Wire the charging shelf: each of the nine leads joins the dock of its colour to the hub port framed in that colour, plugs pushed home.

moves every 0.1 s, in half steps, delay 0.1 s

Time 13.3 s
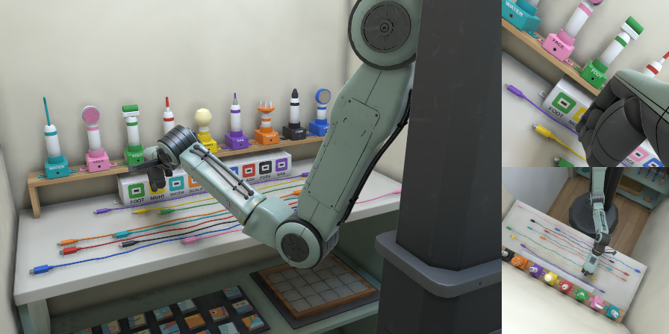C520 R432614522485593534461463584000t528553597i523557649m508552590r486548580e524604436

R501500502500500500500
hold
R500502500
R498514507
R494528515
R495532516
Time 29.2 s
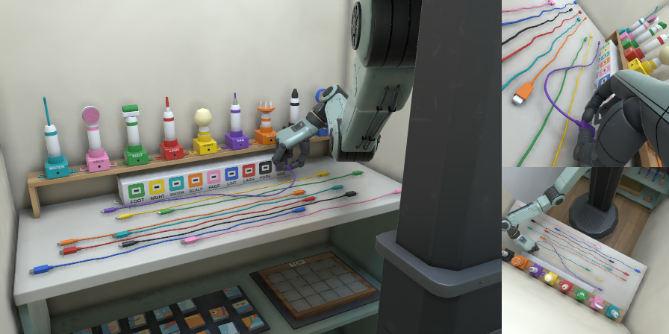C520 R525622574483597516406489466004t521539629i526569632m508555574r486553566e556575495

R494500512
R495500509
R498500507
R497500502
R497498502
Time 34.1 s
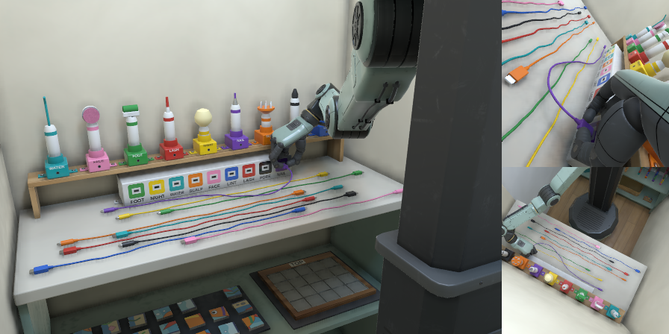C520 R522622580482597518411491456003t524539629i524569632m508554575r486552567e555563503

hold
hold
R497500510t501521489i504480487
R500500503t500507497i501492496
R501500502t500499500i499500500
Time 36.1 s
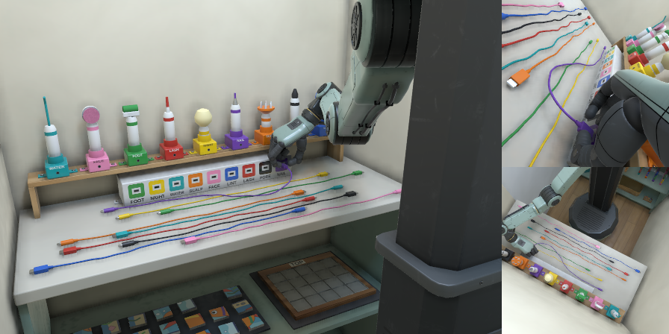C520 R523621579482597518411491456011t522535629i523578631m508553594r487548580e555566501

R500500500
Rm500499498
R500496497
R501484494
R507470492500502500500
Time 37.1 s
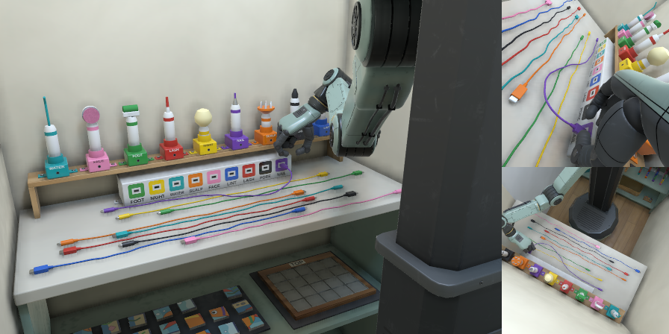C520 R530611577492598519404497473011t522535629i523578631m508552590r487548580e557573496

R546508508496554488500
R544512509497554490500
R544514509498554491500
R540514510500554493500
R537516512502554493500
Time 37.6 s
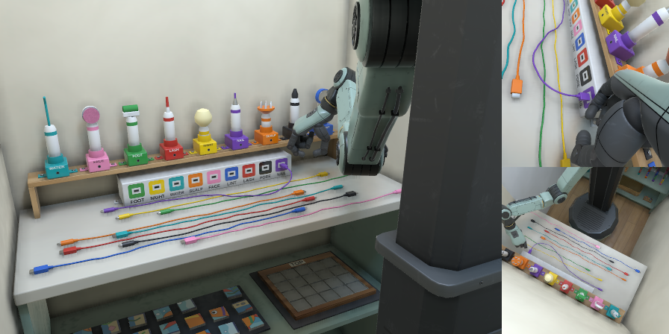C520 R544614579511598513403507525011t522535629i523578631m508552590r487548580e560582488

R535518513505554494500
R531520514508554497500
R526520518510552497500
R522518519512550496500
R516516518513542497500
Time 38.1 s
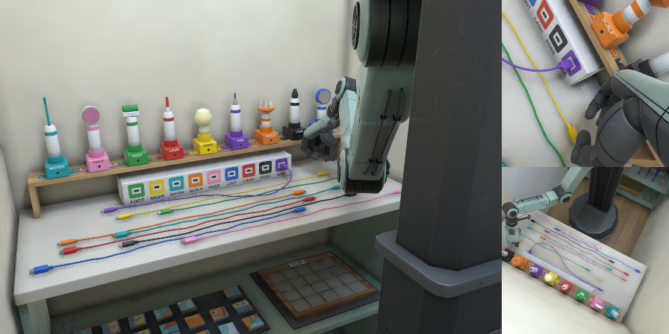C520 R554619583520597509429508570011t522535629i523578631m508552590r487548580e559589480

R511514514513534497500
R509512511512526499500
R504506509510518500500
hold
hold
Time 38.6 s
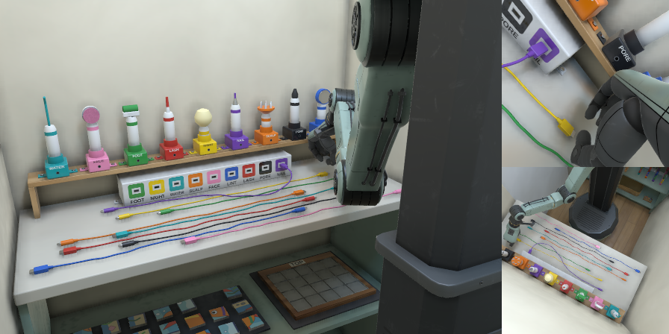C520 R558622586524596512453501588011t522535629i523578631m508552590r487548580e556593474

R498500501
hold
R497502500
R492516496500504500500
R486530495499510498500
R489534496
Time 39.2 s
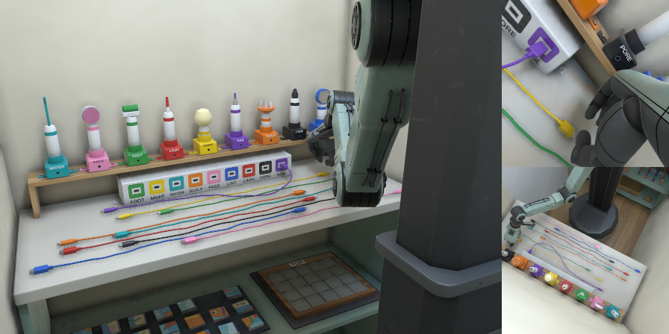C520 R557622587525596513455500589011t522535629i523578631m508552590r487548580e555594473

R492532496500504500500
R498528497
R500520500
R500512500
R500510500
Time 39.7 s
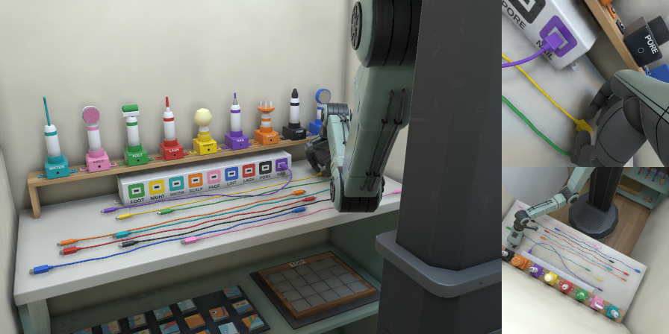C520 R555631586526596511460501591011t522535629i523578631m508552590r487548580e554595470

R500510500
R500512500i500499500
hold
R500510497i500500501
Rt500503500i500497501
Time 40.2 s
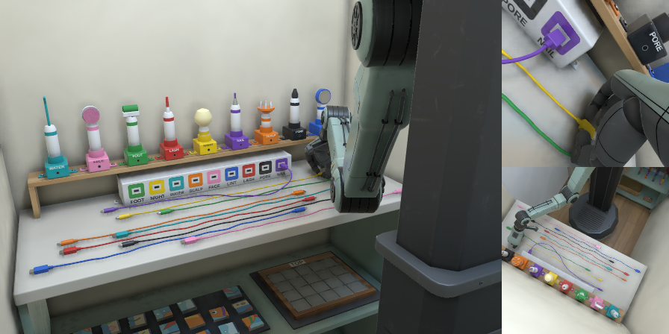C520 R555633586525596512460500591010t522535629i524577630m508552590r487548580e554595470

Rt500504500i500496501
Rt500504500
Rt500503500i500496501
Ri500496501
Rt501501498i501497499m500500499
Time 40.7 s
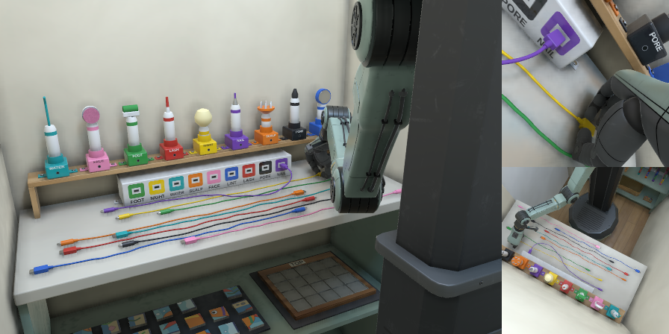C520 R555633586525596512460499591004t522539629i524573630m508552590r487548580e554595470

Rt502511494i502489495m500500497r500500497
Rt503520488i504482489m500499496r500500496
R500504497t503522488i504480488m500500496
R500496497t503523488i505478488m500500496r500500497
R500486497t503523487m500500496r500500497
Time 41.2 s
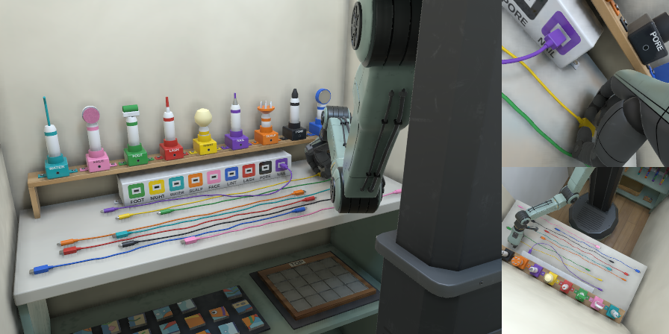C520 R555633586525596511460500591002t523540628i524572629m508552585r487548576e554595470

R500476500t502522488m500500496r500500497
R500468500t502519490i504482490m500500496r500501497
R500458497t501514493i503486493m500500496r500501497
R502452496t501511495i502490495m500500496r500501497
R504452495m500500497r500501497
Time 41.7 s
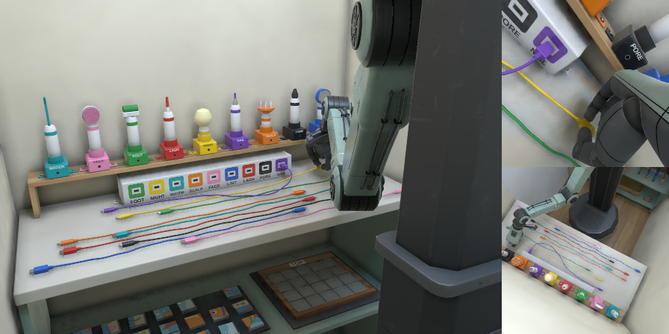C520 R555624585526596511460500591002t522540628i524571630m508552579r487549571e554595471

R502466496m500501498r500501497
R500486497
Rm500502499r500502499
hold
hold
R488494491498496501500
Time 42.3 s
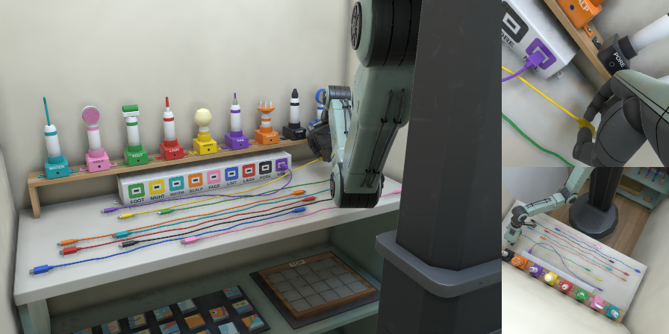C520 R556619585526596511460500591003t522540628i524571630m508554576r487552567e554594473

R475486481494490502500
R461478472492482503500
R450470465491476504500i502488493
R440468461488472504500t502514493i503486492
R430464458488468504500t502517491i503484490
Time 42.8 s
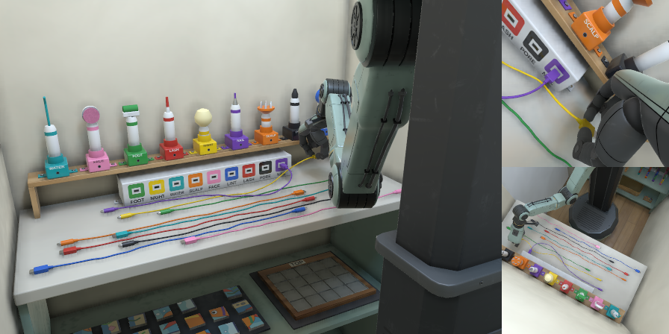C520 R547614579522597509448504585004t522540628i524571630m508554576r487552567e553594473

R424464460490466503500t503519490i504482489
R422466461490464503500t503522488i505480487
R421470462490462503500t503524486i505477485
R419472464491462502500
R416476463491462502500
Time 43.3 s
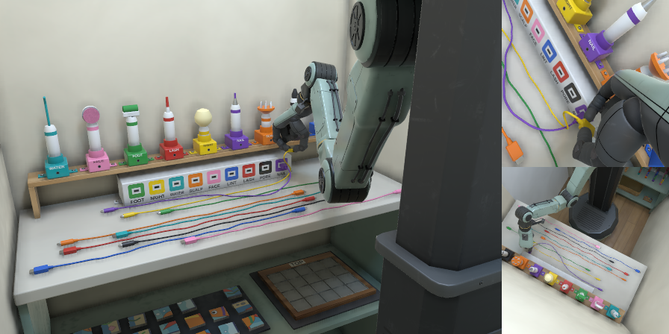C520 R526605567517598507423509563003t522540628i524571630m508554576r487552567e548591476

R414480463491462502500
R413486466494464502500
R413490466496464501500
R415496465496464501500
R415498465497464502500t504521488i504479486
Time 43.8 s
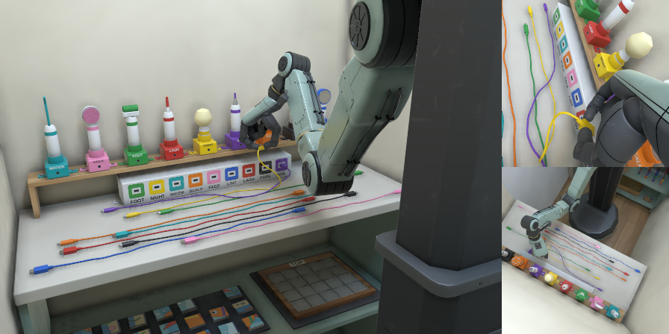C520 R503600557515599507406512532003t522540628i525571631m508554576r487552567e539588479

R415500465497464502500t504524486i504477484
R415504465497466502500t504521488i504479486
R415510465498468504500t504524487i504477484
R415514465498470504500
R418516465499472506500
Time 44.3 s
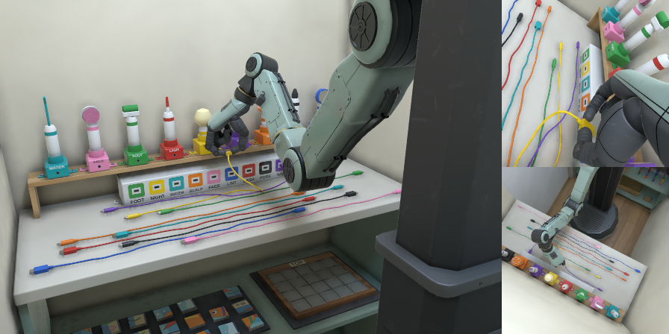C520 R479601548511599509401511498003t522540628i525571631m508554576r487552567e528586480

R421520462500474507500
R422528461502474509500
R425532462503476510500
R427538460504480512500
R431542460508484514500
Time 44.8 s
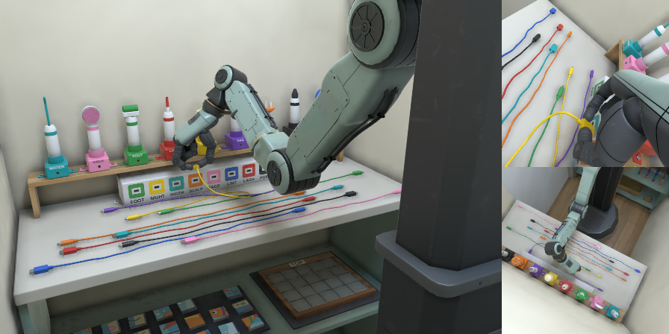C520 R456608537502599512404506473003t522541628i525571631m508554576r487552567e520585476

R435548462509486515500
R440548468509488515500
R447542483508492514500
R454534500509496511500
R471520515506498508500
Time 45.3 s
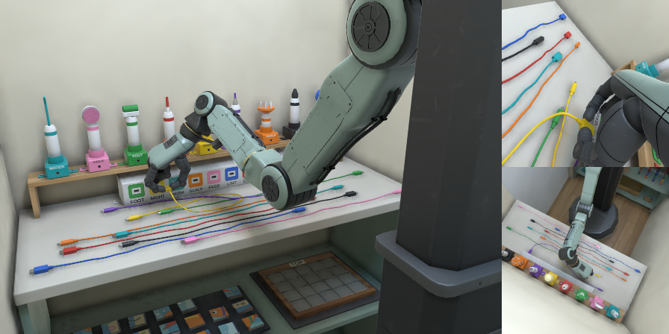C520 R437620529488598519408497461003t522541628i525571631m508554576r487552567e517590467

R484506522
R493500518
Rt504520490i503480487r500500499
Rt503516492i502484489m500501498r500501498
R502498499t503511495i502487492
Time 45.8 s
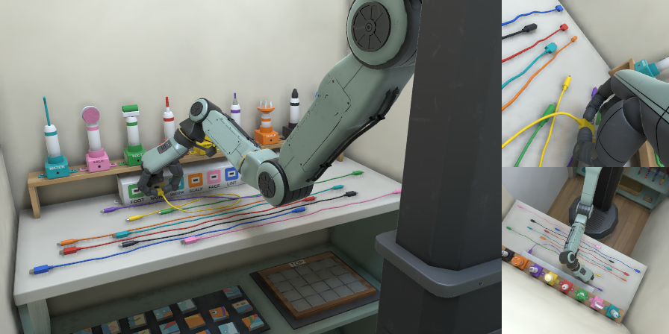C520 R432623532485597521409495460003t522541628i525571631m508554576r487552567e515588469

Rt502509496i500489493m500500499r500500499
Rm500499501r500499500
hold
hold
R498500507
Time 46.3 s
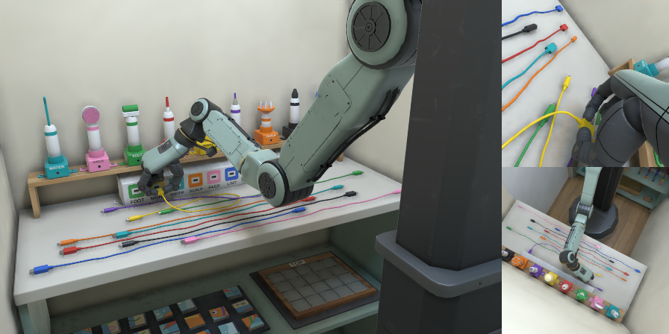C520 R433623532485597521409494460003t523540629i526571630m508554575r487552566e516588469

R496500511499498498500
R495498514
R495498514497500500500
R497498510
R498498507500500500500
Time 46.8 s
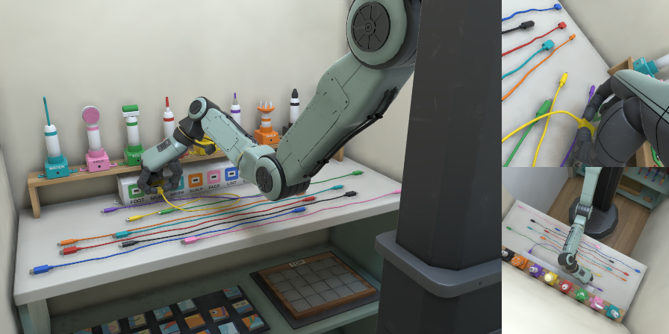C520 R432623535485597520409495459003t523540629i526571630m508554575r487552566e514586472

R495500504
R495500504
R500500503
R504500505
R502500506
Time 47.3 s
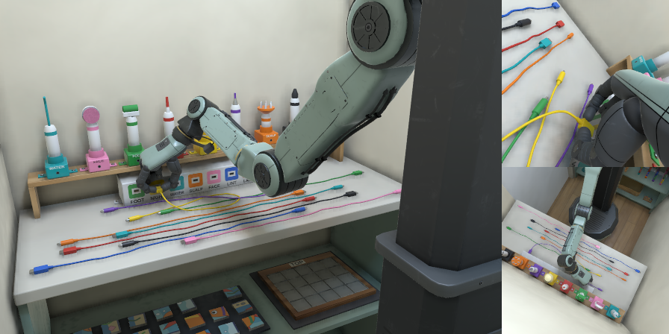C520 R431623536485597520409495459004t524540629i526571630m508554575r487552566e513585473

R496500505
R496500505t502513494i501487492m500500501r500500501
Rt502516493i502485491
R499500506t502518491i503483489
Rt502520490i503481488
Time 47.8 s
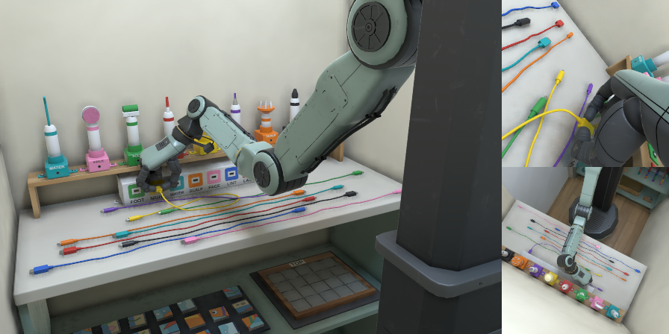C520 R431622537485597520409495459003t525540629i525571630m508554576r487552567e513584473

Rt502522488i502479485
Rt502524487i505478485
hold
hold
hold
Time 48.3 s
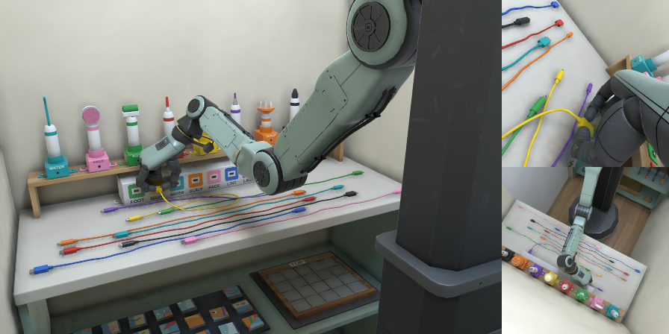C520 R430622537485597520409495459003t525540629i524571630m508554576r487552567e513584473

hold
hold
R499502506510494500500
R497504510517488499500
R497502512513490500500
R498502517507496502500
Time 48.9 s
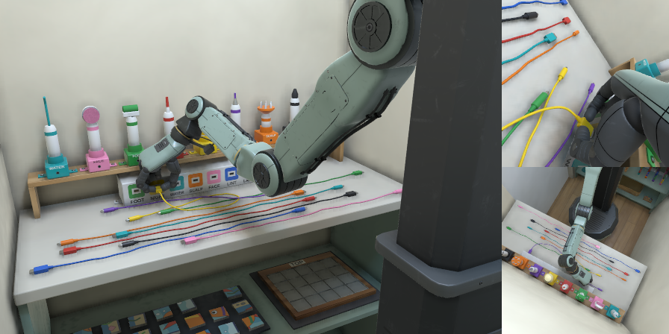C520 R430623537484595527411498454003t526540629i524571630m508554576r487552567e513584473

R495502519
R493502518
R495500516500500500500t499524485i505478486
R495502516
R495502519
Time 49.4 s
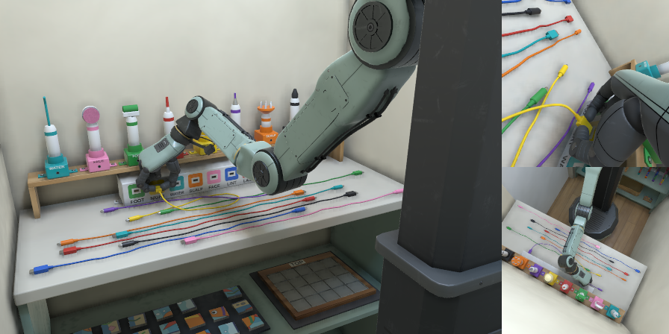C520 R430623539483594528413499452003t527540629i524571630m508554576r487552567e512584473

hold
hold
R497500510t499513494i502488494
R502500503t500501500i500499500
R501502502t500499500i500501500
hold
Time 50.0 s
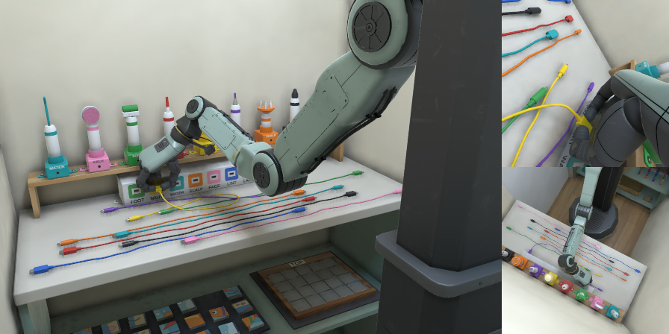C520 R430623539483594529412499452003t527540629i524571630m508554576r487552567e513584473

Rt500499500
Rt500498500i500501500
Rt500495500i499504500
hold
Rt500498500
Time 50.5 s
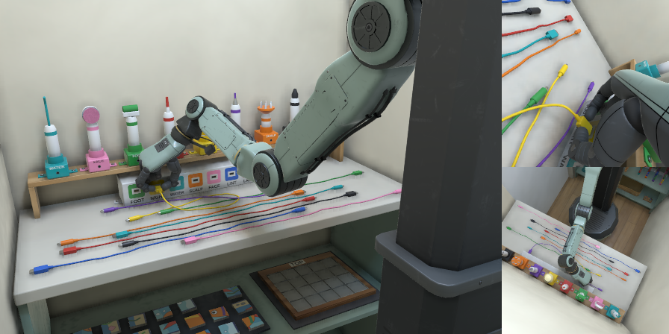C520 R430623539483594528412499452008t527537629i524574630m508554576r487552567e513584473

R501500502
R503496498i500499500m500500499
R504492492
R504492489i500500499m500499501r500499501
R503496490t498500500i500501500m500499506r500498506
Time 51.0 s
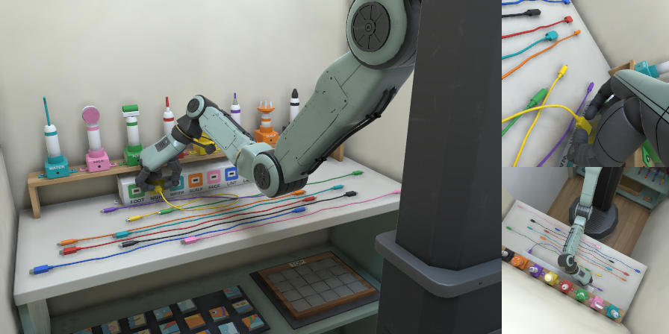C520 R430622538483594528412499452011t527535629i524576630m508554575r487552567e513585472

Rt497500500m500500508r500496508
R500500500t497500500m500500507r500497508
Rt497500500m500500507r500499506
Rm500499506r500501504
R502500499r500501503
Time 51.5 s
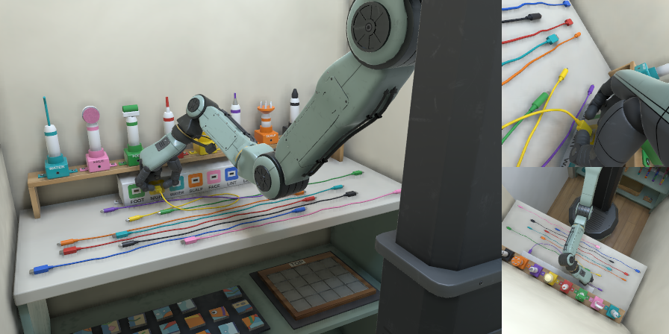C520 R431621537483594528412499452011t524535629i524577630m508553584r487548576e513586472

R501504494495504496500
R503508490490506493500m500500501
R503510490490508493500
R503510490490508493500
R501506492
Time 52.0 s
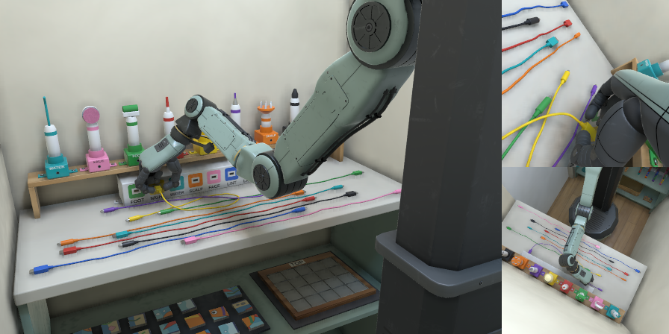C520 R431623535488597523410499456010t522535629i524577630m508552589r487549579e513585472

R500500497499502498500
R502500499
hold
hold
Rt500502500i500499500
Rt500505500i501495501
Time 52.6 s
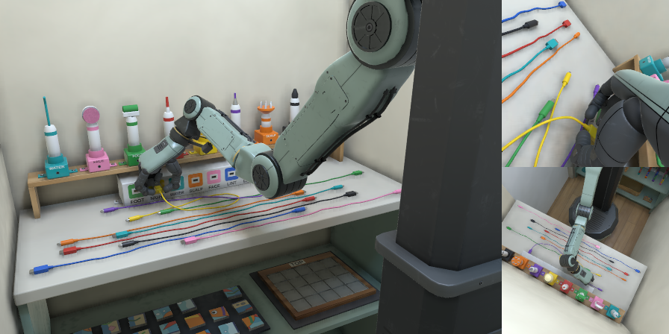C520 R432624534491597521409500458010t522535629i524577630m508553589r487549579e512585472

hold
Ri501495500
Ri500494500
Rt500501500i500494500
Rt499503500i500495500
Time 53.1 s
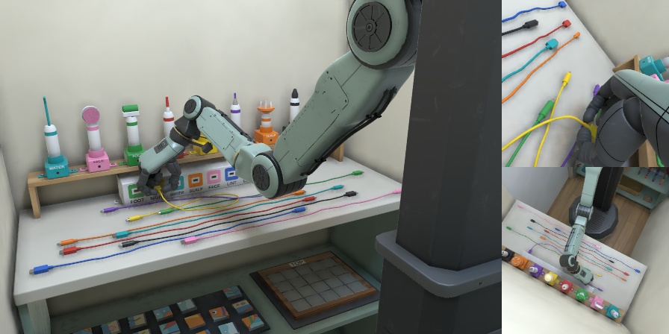C520 R432623534491597521409500458002t523540629i524569631m508553589r487549580e512585472

Rt500499500i501494500
Rt501509495i502492494m500500499r500500499
Rt503520489i504482488m500500496r500500496
Rt504528483i505477482
R500498503i505477484m500500496r500500496
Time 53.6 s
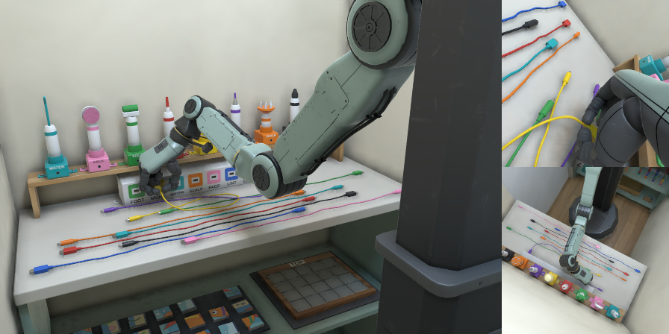C520 R432624534491597521409500459000t522540629i525564630m508553587r487549577e512585472

R498498507m500500496r500500497
R496498511t504528483m500500496r500500497
R495498514i505477483m500500496r500501497
R494498515
R489498516t504529483m500500496r500501497
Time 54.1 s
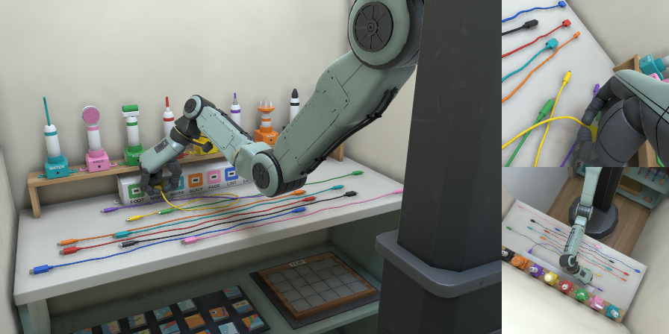C520 R432623534491597521409501459000t522541629i525563631m508553581r487549572e512584472

R489498516
Rm500501497r500501497
R491498517
hold
hold
R495498509t503526485i504479485
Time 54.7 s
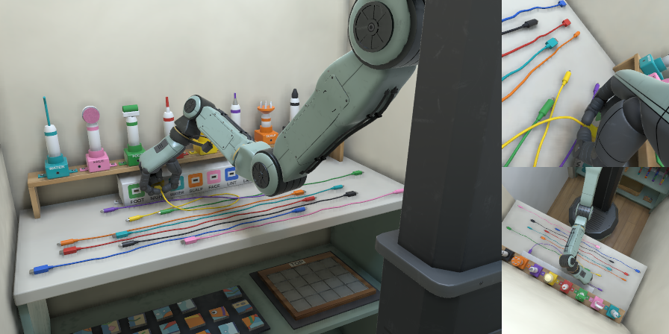C520 R432623535491597521409501459000t523541630i525563631m508554576r487551568e512584472

R498498501t502519491i502488492m500499505r500499504
R498498501498498501500t500505497i499503498m499501508r500497508
Rt500497499i499511500m499499511r500497509
Rt500494499i497515500m500499509r500499507
Rt499492499i497514500m500500503r500500504
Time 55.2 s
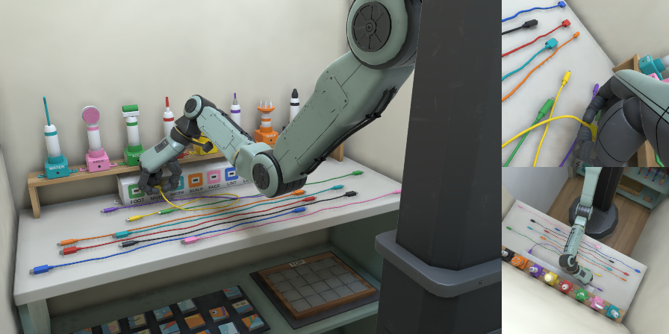C520 R432623535491597521409500458000t523541629i525568630m508553584r487548575e512585472

Rt500496500i498510500m500500502
Ri500501500
R498494504i500497500
R496488508t500501500i501496500
R496490511i500497500
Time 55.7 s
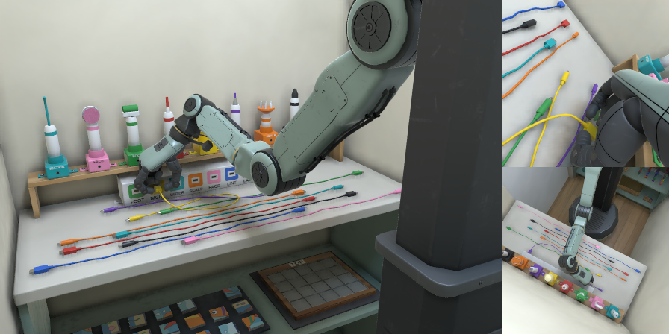C520 R432622535491597520409500458012t522535629i523579630m508552590r487548579e512584473

R496494508
hold
R500500500
hold
hold
R504482495
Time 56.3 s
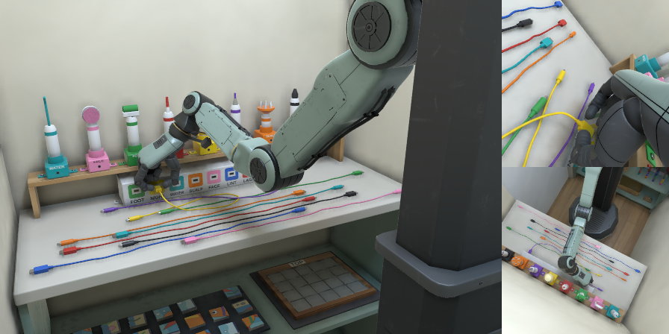C520 R431621537491597520409500458010t522536629i523577630m508552590r487548579e511582474

R511466494500502500500
R534460502497508500500
R563464513493514498500
R583474527492518499500
R595484535490522497500
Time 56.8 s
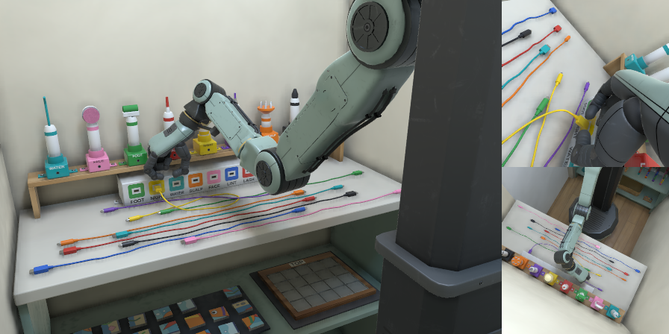C520 R441613538492598518406499465010t522536629i523577630m508552590r487548579e514584474

R599492537490526497500
R598494539492526499500
R598496539493526498500
R598496539495528496500
R597496541495528496500
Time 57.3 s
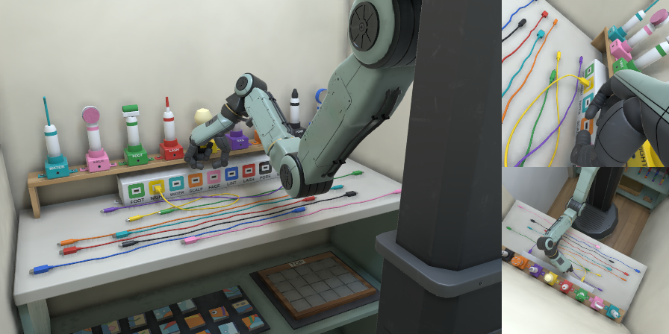C520 R469610548497599512401498489010t522536629i523577630m508552590r487548579e528588476

R597498541495528496500
R598500539498530497500
R598500539498530497500
R598500539499530496500
R598500539500532497500
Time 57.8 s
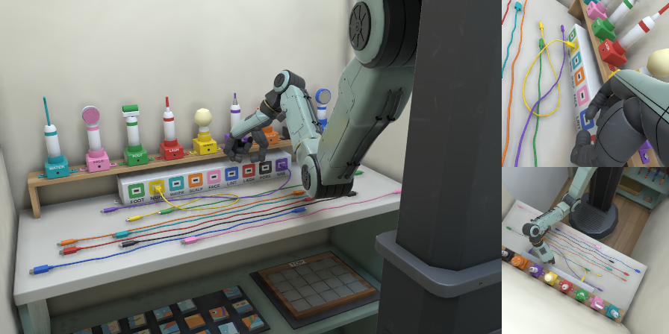C520 R496610559502600508402500518010t522536629i523577630m508552590r487548579e539590478

R598504539500532497500
R598504539502532496500
R596506537502532496500
R597506534503532498500
R598508533505532496500
